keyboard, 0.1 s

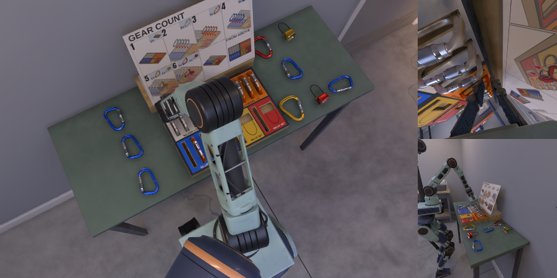R 22 1070 553, 52 63 57, -42 -39 82, 19. Base. Camera 1143, 0 95 32, 100 0 0

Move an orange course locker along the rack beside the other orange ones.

> d2 r11 s13
